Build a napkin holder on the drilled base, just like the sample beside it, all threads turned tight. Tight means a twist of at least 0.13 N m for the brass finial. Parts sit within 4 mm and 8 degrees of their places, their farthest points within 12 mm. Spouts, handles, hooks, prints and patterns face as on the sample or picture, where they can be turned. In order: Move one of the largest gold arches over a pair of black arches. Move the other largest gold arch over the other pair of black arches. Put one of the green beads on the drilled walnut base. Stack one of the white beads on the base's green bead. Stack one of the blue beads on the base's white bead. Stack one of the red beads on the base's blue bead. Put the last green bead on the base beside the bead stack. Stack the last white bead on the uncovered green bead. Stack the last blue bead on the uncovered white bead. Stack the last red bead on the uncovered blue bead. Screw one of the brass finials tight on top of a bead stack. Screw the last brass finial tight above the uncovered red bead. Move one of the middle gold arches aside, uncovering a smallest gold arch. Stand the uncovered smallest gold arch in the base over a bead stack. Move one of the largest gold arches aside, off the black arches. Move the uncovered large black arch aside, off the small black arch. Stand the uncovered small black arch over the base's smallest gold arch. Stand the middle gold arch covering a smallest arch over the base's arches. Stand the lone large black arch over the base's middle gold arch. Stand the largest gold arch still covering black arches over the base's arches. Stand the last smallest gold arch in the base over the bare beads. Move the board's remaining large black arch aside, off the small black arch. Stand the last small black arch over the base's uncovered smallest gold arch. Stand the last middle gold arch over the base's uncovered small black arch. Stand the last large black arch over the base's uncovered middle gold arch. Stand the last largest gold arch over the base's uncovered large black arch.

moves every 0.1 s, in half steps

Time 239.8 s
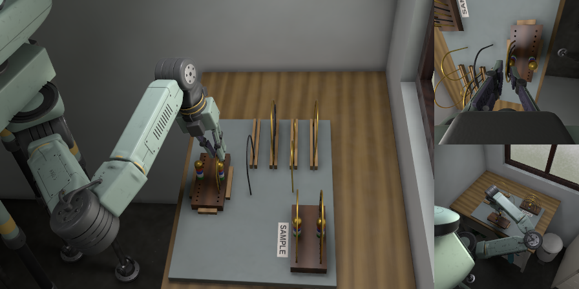C547 R475744470524597497404524513014e420699392

R498484502
R500468502500500500510
R517450507
R540438516500498500500
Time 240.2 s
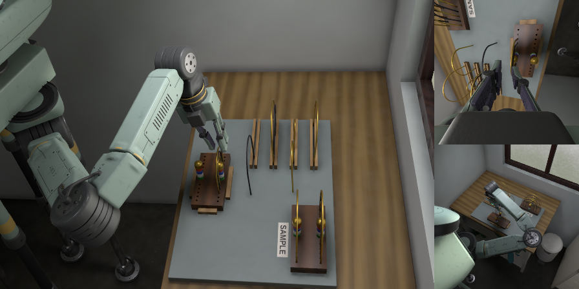C547 R477735471524597497404524513023e421696394

R557450519
R568470517500498500500
R561504512
R546528507
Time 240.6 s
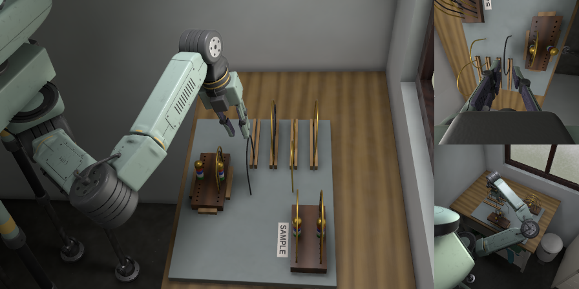C547 R490731474523597497404523512024e429692401

R528534501
R512524500
R504512501
R500504500
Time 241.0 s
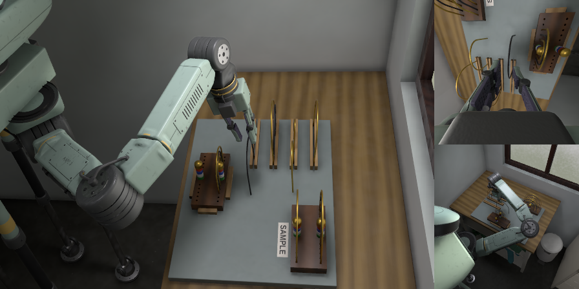C547 R493736474524597497404524512024e431694401

hold
hold
R504512499
R509526498e505520497
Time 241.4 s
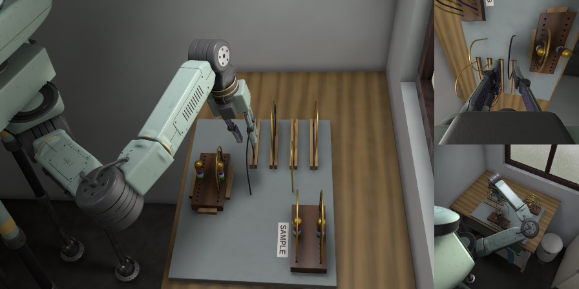C547 R494738474524597497404524512024e431695401

R509528498
R508524500
R506514501
hold
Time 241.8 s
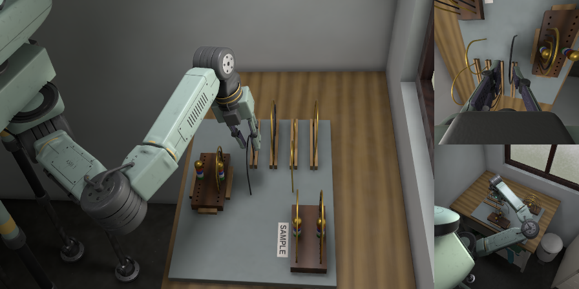C547 R495742474524597497404524512024e432698401

hold
R500500500500500500476
hold
hold
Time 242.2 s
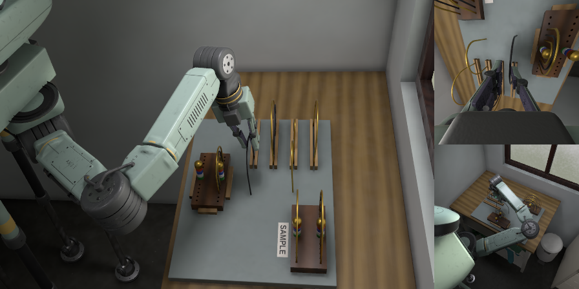C547 R495742474524597497404524512013e432698401

hold
hold
hold
hold
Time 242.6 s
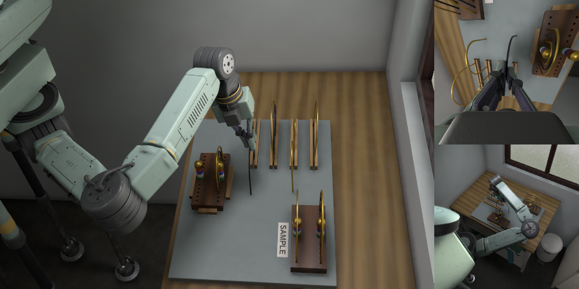C547 R495742474524597497404524512002e432698401

hold
hold
hold
R500496500
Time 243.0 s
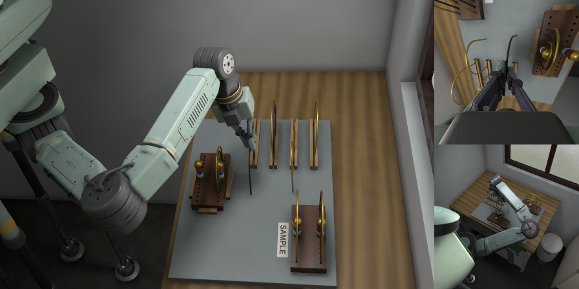C547 R495742474524597497404524512002e432698401

R500484500
R498470500
R487460495500498500500
R471456492
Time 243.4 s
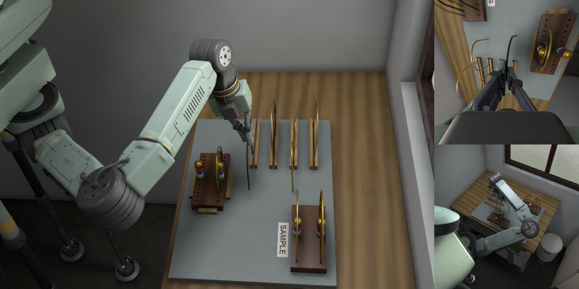C547 R494736474524597497404524511002e431695401

R443464487500498500500
R425480486500498500500
R427498486
R443512491
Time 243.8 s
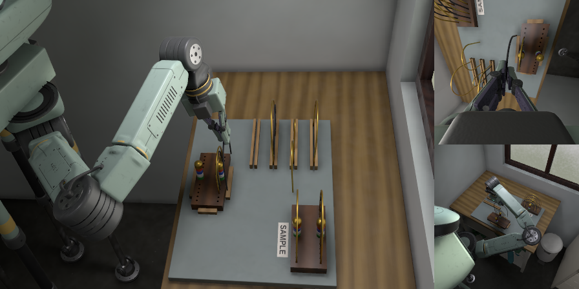C547 R479732470525597498404525510002e422694396

R468520496500502502500
R490518498
R500512500
hold
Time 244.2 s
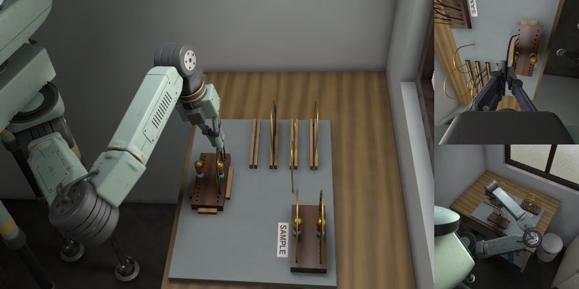C547 R476735470524597497404524511002e420695394

hold
hold
R496500499500502500500
R494502499500504500500
R494504499500504500500
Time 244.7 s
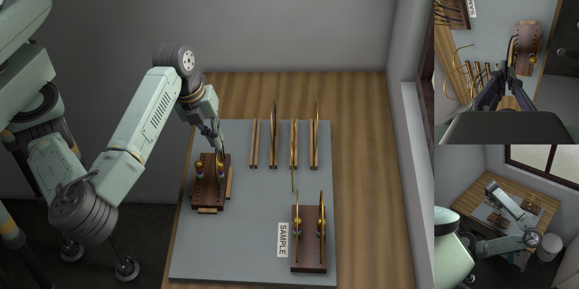C547 R475735470524597497404524512002e420695394

R496506497
R498506498
R500506500
R500508500
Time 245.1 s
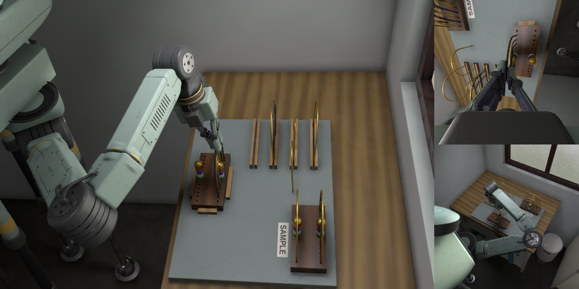C547 R475736470524597497404524513002e419695393

R500508500
hold
hold
R500512500
R500518500
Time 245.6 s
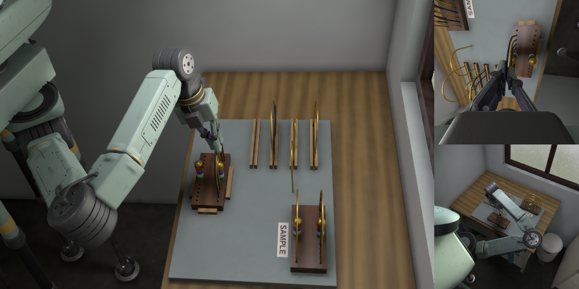C547 R475737470524597497404524513002e419696393

R500522500
R500526500
R500528500
R500526500
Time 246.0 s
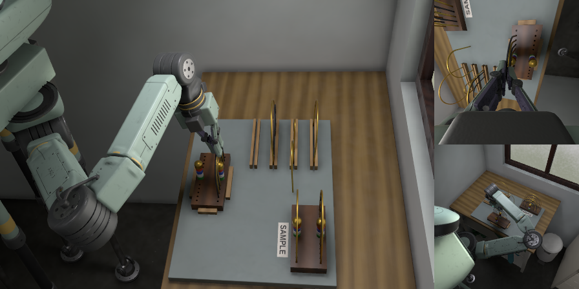C547 R475741470525597497404525513002e419697393

hold
Re504514499
hold
hold
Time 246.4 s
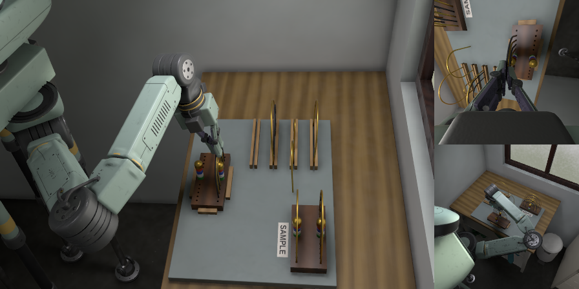C547 R475741470525597497404525513002e420698393

R500510500
R500502500500500502510
R500502500500500502508
hold
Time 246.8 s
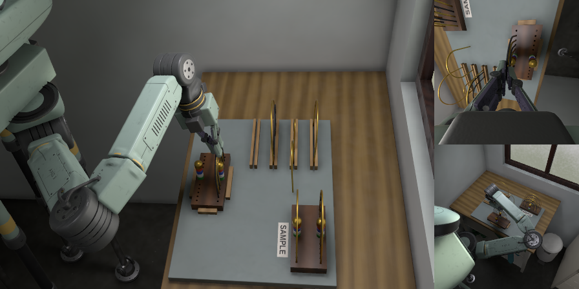C547 R475741470525597497404525513002e420698393

hold
hold
hold
R500500500
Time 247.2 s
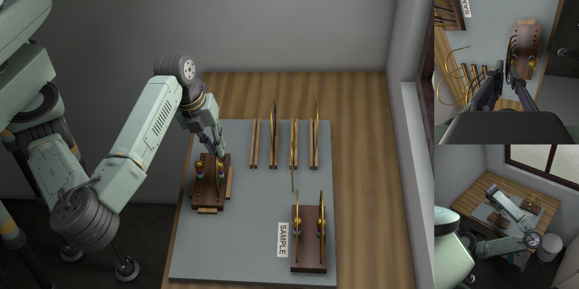C547 R475741470524597497404524513014e420698393

hold
R500496500
R498486502
R499470506500500500510
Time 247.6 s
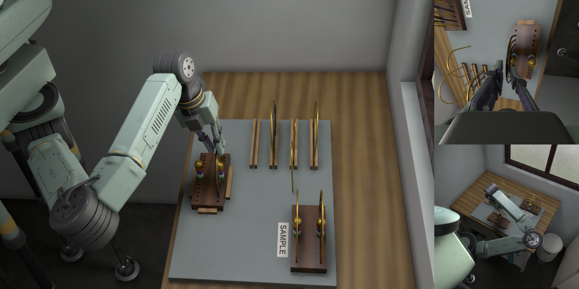C547 R475739470524597497404524513014e420697393

R516456521
R540446538
R557444554
R562450561500498500500
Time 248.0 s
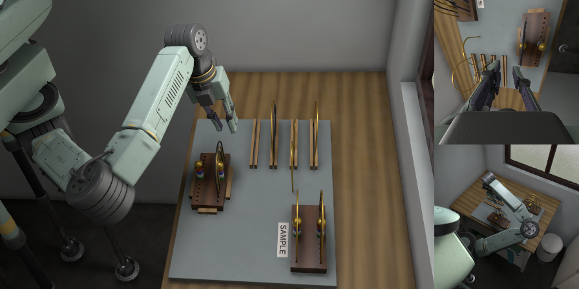C547 R482729477524597497404524513024e428690401

R568466568
R574482571
R578506570
R578524562500498498500
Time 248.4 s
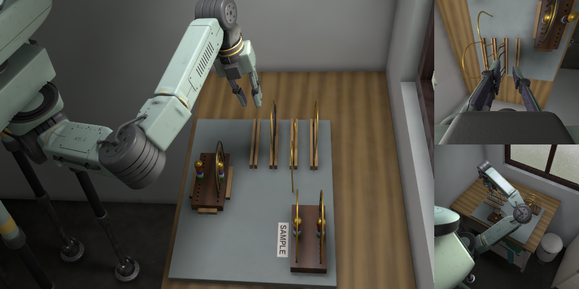C547 R500725494523597497404523512024e442685416

R568534550
R552536534
R533532519
R513524505
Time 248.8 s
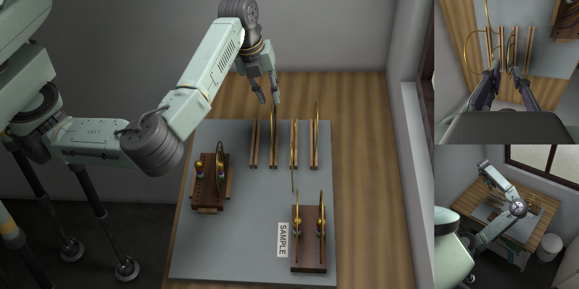C547 R509731500523597497403524511024e450688425

R504514499
hold
hold
hold
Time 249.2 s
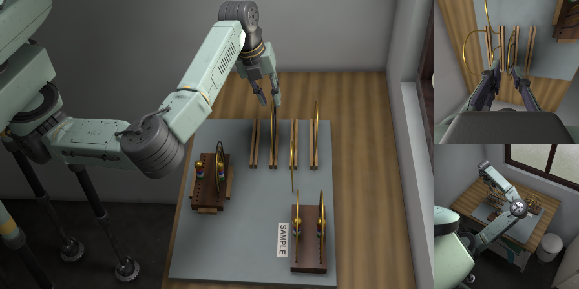C547 R510733500524597497404524511024e450688425

R502512498e503512496
R504524499e505520495
R508528500
R508524500
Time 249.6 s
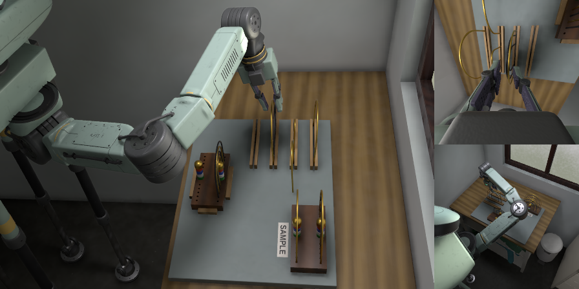C547 R511737500524597497404524511024e451691425

R504514499
hold
hold
R500500500500500500476
hold
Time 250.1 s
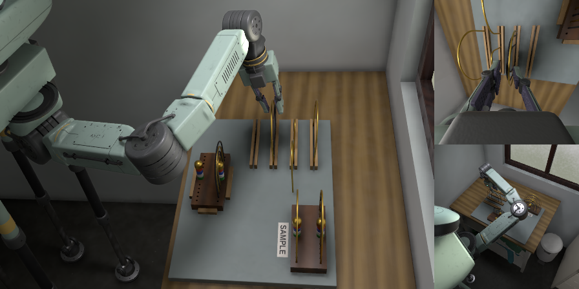C547 R511739500524597497404524511023e451692424

hold
hold
hold
hold
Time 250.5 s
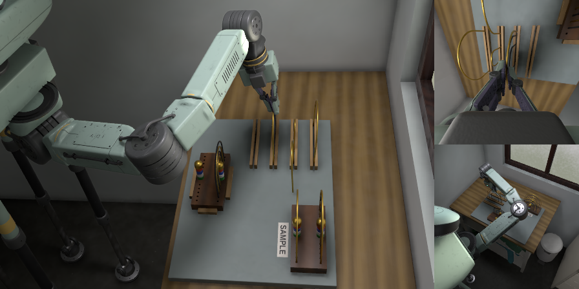C547 R511739500524597497404524511003e451692424

hold
hold
hold
hold
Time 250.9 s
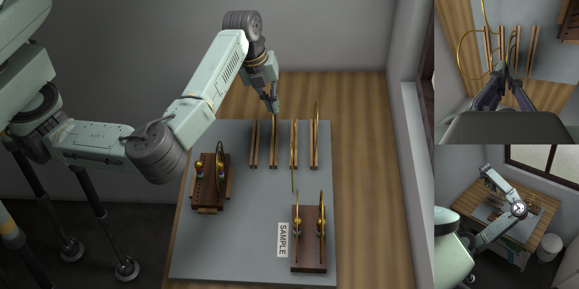C547 R511739500524597497404524511002e451692424

R500496500
R500484500
R498470498
R481462484
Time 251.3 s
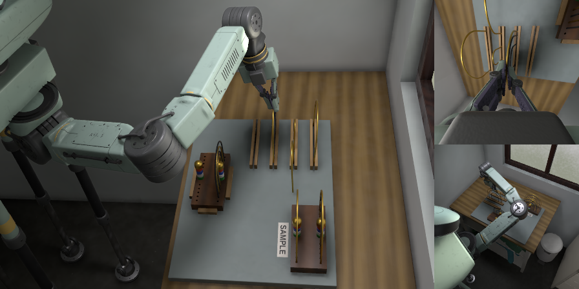C547 R511735500524597497404524511002e451691425

R462458466500498500500
R442460450500496500500
R430470440500494502500
R423484434
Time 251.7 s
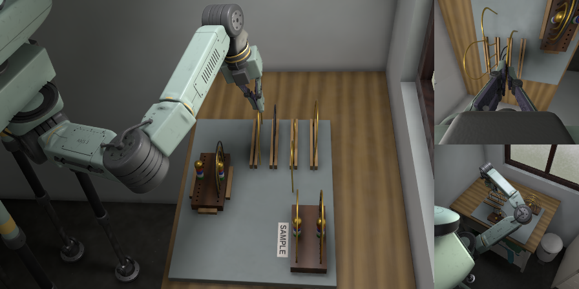C547 R500727490525597498404525509002e441687414

R423496434
R423506434500502502500
R423510434500504502500
R435514447e442524450
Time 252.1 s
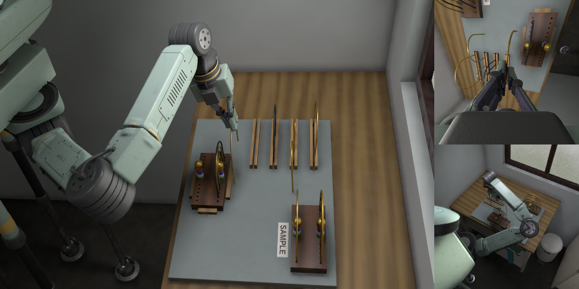C547 R483728476525597498404525509002e426689400

R449516460500502502500
R474518479
R491516492
R498512500
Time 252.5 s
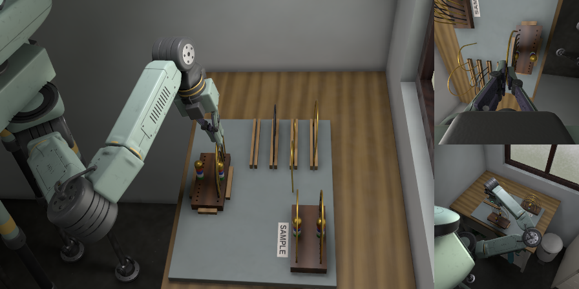C547 R476731470524597497404524510002e420693394

R500504500
hold
hold
R498500498500504500500
R496502497500506500500
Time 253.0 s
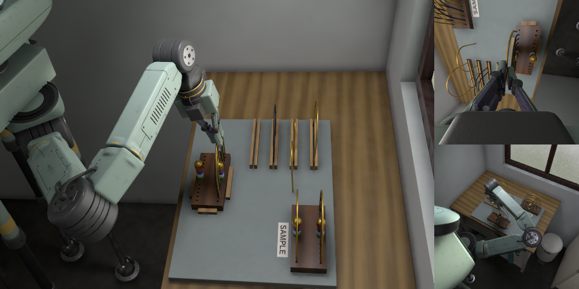C547 R476732470524597497404524511002e420693394

R494504497
R496504497
R498504498
R498506500
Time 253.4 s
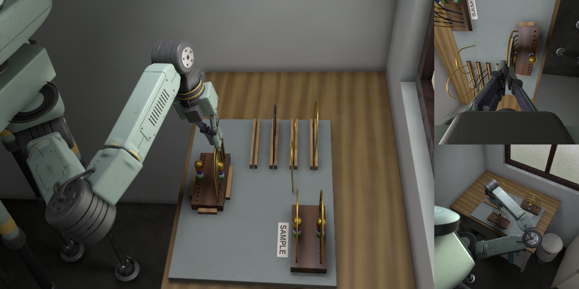C547 R475732469524597497404524513002e419694394

R498508500
R500508500
R500506500
hold
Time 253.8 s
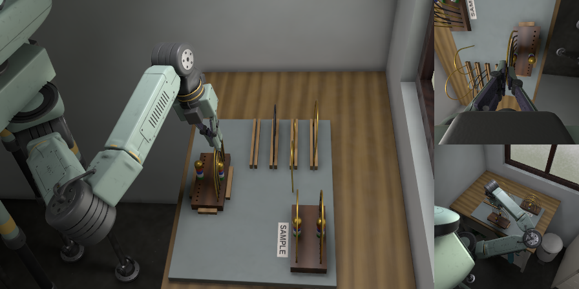C547 R475734469524597497404524513002e419694394

hold
hold
R500508500
R500514500
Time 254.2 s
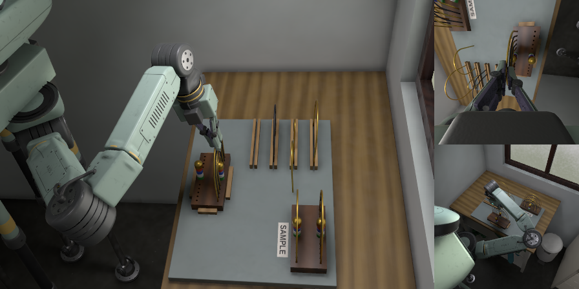C547 R475734469524597497404524513002e419694394

R500518500
R502522500
R502522500
R500522500
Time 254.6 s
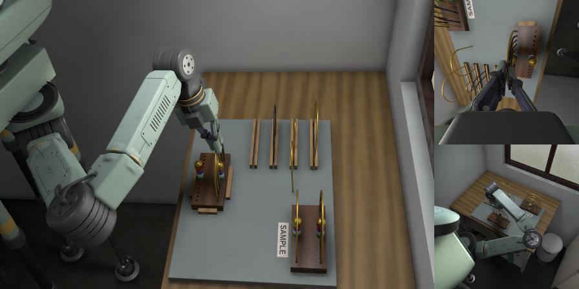C547 R475737469524597497404525513002e419696393

hold
hold
hold
R500508500
R500502500502500502510
